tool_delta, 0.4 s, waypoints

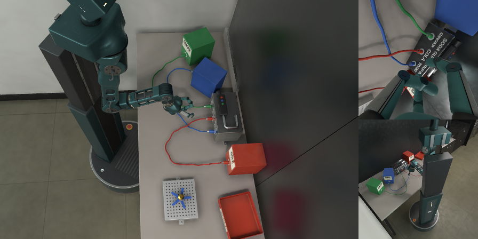R 147 1381 685, 76 65 4, 65 -76 5, 40, tips 0 29 106, 24 14 152, -24 14 152. Base. Camera 2377, 6 91 42, 100 -7 0

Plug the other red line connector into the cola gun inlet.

done
